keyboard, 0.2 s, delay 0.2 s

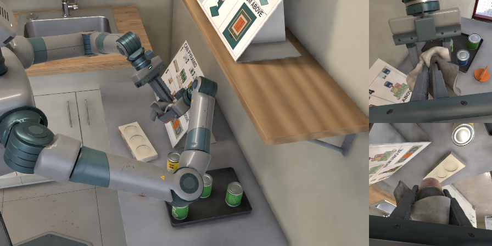R -2 998 1209, -43 78 44, -57 14 -81, 58. L 6 942 1200, 61 73 -31, -58 14 -80, 9. Base. Camera 1225, 4 65 76, 100 -6 0

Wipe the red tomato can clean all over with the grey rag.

R> d1 i1 q1 l1 x10 L> a14 r14 w6 x3
